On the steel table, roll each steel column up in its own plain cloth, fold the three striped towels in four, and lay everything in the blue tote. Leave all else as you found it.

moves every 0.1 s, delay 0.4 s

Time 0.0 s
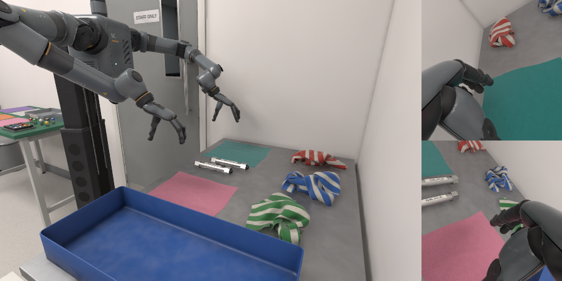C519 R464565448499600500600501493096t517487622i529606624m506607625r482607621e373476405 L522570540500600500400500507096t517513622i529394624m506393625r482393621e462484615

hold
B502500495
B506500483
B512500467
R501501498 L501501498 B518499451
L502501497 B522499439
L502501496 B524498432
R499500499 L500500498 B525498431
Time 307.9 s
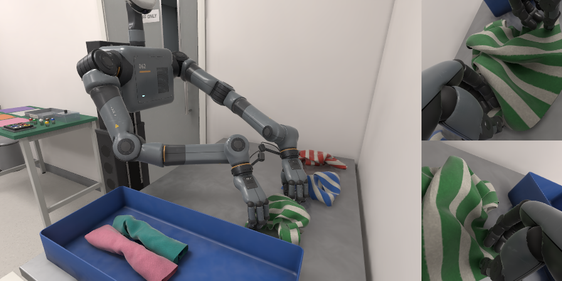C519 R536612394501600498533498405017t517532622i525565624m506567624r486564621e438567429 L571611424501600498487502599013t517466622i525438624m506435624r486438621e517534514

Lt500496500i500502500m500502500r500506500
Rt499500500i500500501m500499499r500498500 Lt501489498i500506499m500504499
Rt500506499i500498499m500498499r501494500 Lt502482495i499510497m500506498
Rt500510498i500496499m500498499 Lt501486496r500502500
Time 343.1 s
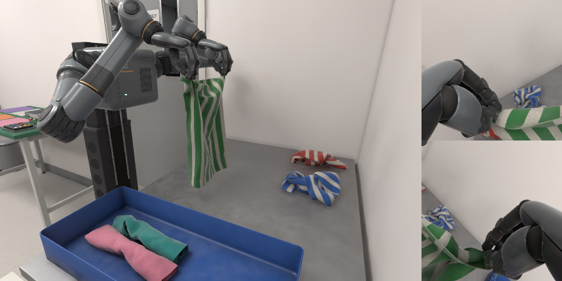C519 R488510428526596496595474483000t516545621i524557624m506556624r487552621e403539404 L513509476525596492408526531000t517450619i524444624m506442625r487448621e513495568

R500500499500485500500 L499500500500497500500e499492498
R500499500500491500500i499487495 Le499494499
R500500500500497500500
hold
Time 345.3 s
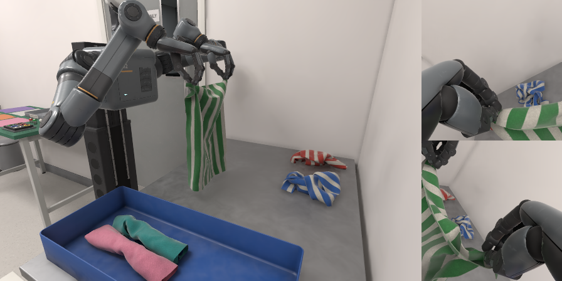C519 R490515428524597501597476505000t516545621i524556624m506556624r487552621e402543406 L516514476523597494406524526000t517450619i524444624m506442625r487448621e512487571

R520514498501512502500 L521514498500503502500
R521515497500512502500 L521515497501503502500e501514503
R521517496500511502500 L520517495501503502500e501513500
R520518494501509502500 L520518494501502502500e501509499
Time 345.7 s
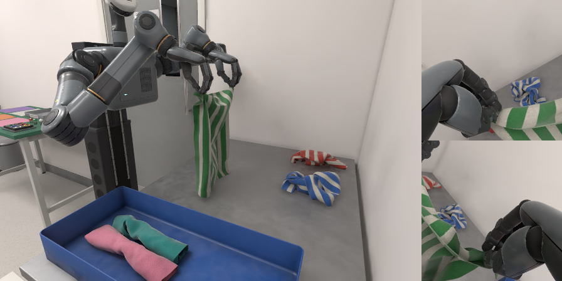C519 R498522428520598497597480485000t516545621i524556624m506555624r487552621e406542406 L524522476519598494407520531000t517450619i524444624m506442625r487448621e512492576

R520518493501508502500 L521519493501501502500e501507496
R521520493501508503500 L521520492500502502500
R522521492501509503500 L522521491500502503500
R523522492501509502500i499487495 L523522491501501503500
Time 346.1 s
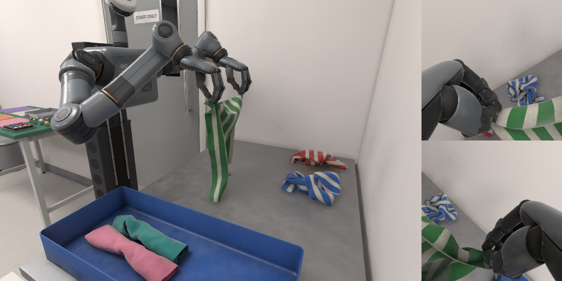C519 R507529427516599495594484469000t516545621i524556624m506555624r487552621e412541408 L533529475515599495408516535000t517450619i524444624m506442625r487448621e512496577

R523523491501508502500 L522524490501502502500
R522522490501508502500 L521523490501502502500
R513513494 L513514494
R504505498 L504504498
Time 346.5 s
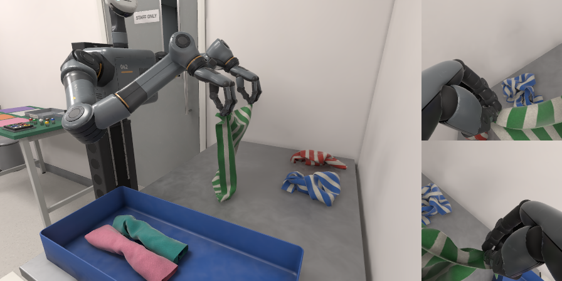C519 R515537424511599495590488458000t516545621i524556624m506555624r487552621e416541410 L541536472511599495408512537000t517450619i524444624m506442625r487448621e513499575

hold
hold
hold
R500500500500501500500
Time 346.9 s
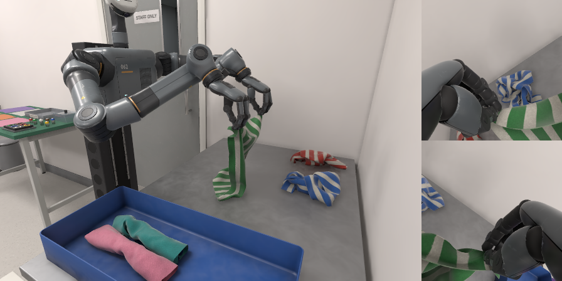C519 R524546420507600495586491449000t516545621i524557624m506555624r487552621e421542413 L550546468508600497408508539000t517450619i524444624m506442625r487448621e513503571

hold
L500500500
hold
hold
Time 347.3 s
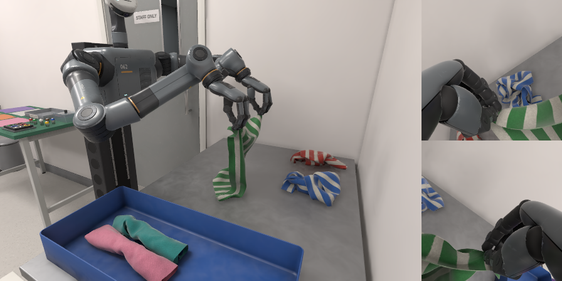C519 R523546420508600495586491449000t516545621i524557624m506555624r487552621e421542413 L549545468508600497408509539000t517450619i524444624m506442625r487448621e513503571

hold
hold
hold
R500500500
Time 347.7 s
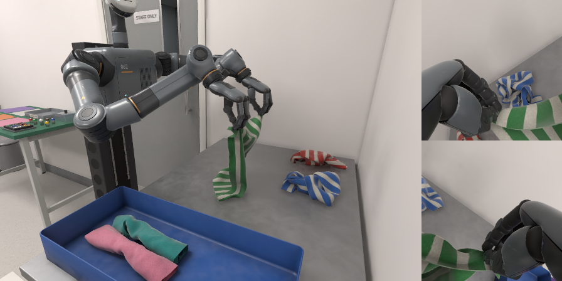C519 R523546420508600495585491448000t516545621i524557624m506555624r487552621e421542413 L549545468508600497408509539000t517450619i524444624m506442625r487448621e513504571

R498497500 L498497500
R489486499500499499500 L489486499499500499500
R479473499499498498500e488494491 L478473498499501497500e500487501
R473468499498497497500 L472467498499501497500e500485501
R472468499498497497500 L472468498499501497500e500487499
R474472499499498498500 L474472498499500497500e500489498
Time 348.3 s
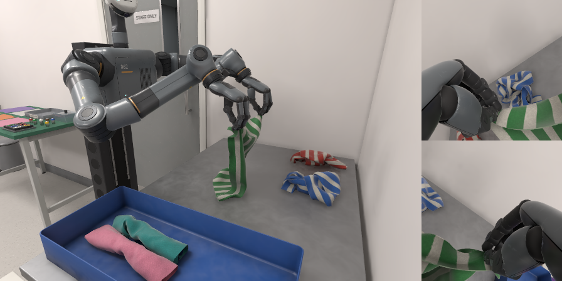C519 R523546420508600495585491448000t516545621i524557624m506555624r487552621e421542413 L549545468508600497408509539000t517450619i524444624m506442625r487448621e513503571

R477475499499498498500 L477474499499500498500e499487496
R477477499498499498500 L478477500499501498500
R477477500498500498500 L477477500499501497500
R477479501499500497500 L476479500499500497500
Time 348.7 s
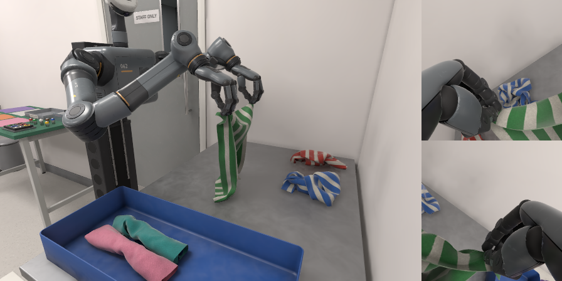C519 R512531419513599493587485452000t516545621i524557624m506555624r487552621e414539408 L537531467513599494410514540000t517450619i524444624m506442625r487448621e513497571

R477480500499500497500 L476480500499500497500
R478482500498500498500 L478481500499500497500
R479483501498500498500 L479483500499500497500
R479485501498500497500 L480485501499500497500
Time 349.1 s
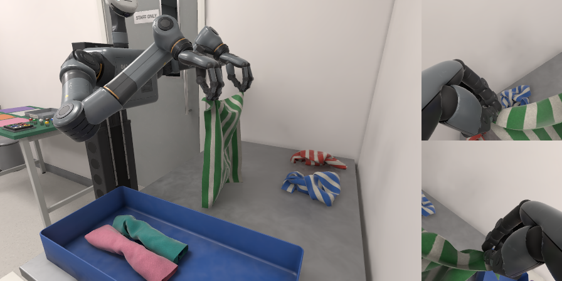C519 R502521419517598491587481454000t516545621i524557624m506555624r487552621e411539406 L528521466517598492411519541000t517450619i524445624m506442625r487448621e513493569

R480488501499500497500 L481488502499500497500
R488493500 L487493501
R496497500 L496497500
L501500500
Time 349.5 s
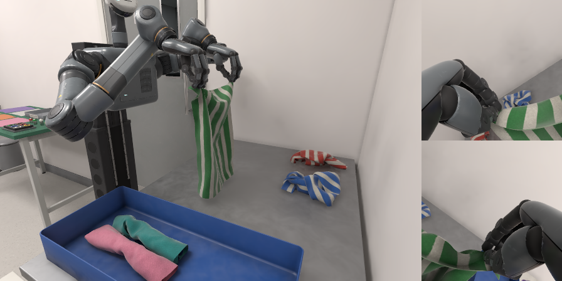C519 R494515419521597489586477454000t516545621i524557624m506555624r487552621e408538405 L519514466521597491411523540000t517450619i524445624m506442625r487448621e513490567

hold
hold
hold
L498499500
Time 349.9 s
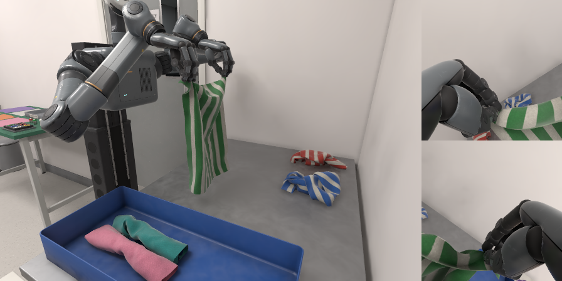C519 R488511419523597488585474455000t516545621i524557624m506555624r487552621e406539404 L514510466524597490412526540000t517450619i524445624m506442625r487448621e512489566

hold
hold
hold
hold
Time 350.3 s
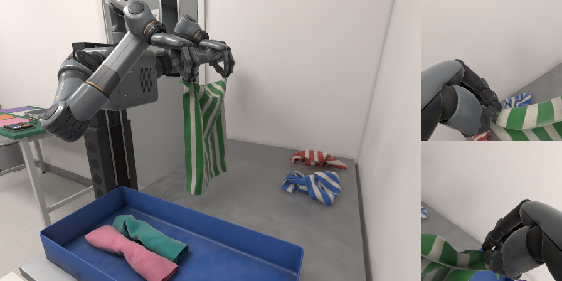C519 R488511419523597488585474455000t516545621i524557624m506555624r487552621e406538404 L514510466524597490412526540000t517450619i524445624m506442625r487448621e512489566

hold
hold
R500500500
hold
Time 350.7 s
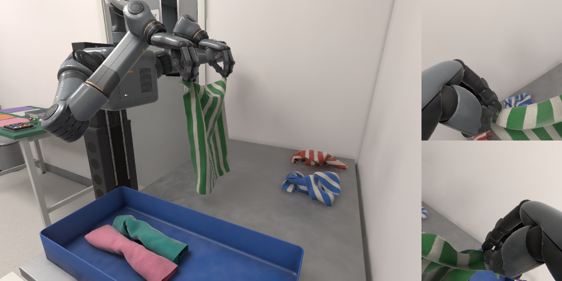C519 R489511419523597488585474454000t516545621i524557624m506555624r487552621e406538404 L514510466524597490412526540000t517450619i524445624m506442625r487448621e512488566

hold
hold
B496500500
B487500500
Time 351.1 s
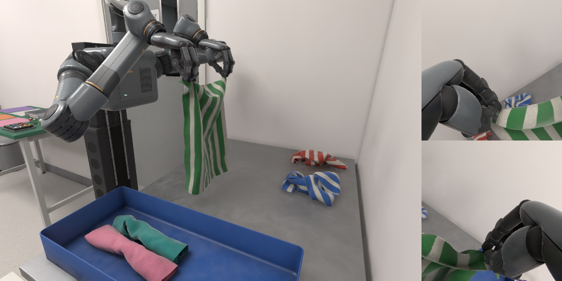C519 R489511419523597488585474455000t516545621i524557624m506555624r487552621e406538404 L514510466524597490412526540000t517450619i524445624m506442625r487448621e512488566

B475500500
L495497503 B463500500
R494497503499500499500 B452500500
B444500500
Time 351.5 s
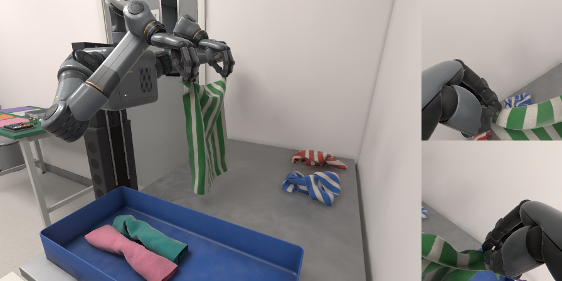C519 R488511419523597488585474454000t516545621i524557624m506555624r487552621e405538405 L514510466524597490412526540000t517450619i524445624m506442625r487448621e512488566

B440500500
B436500500
B437500500
B439500500
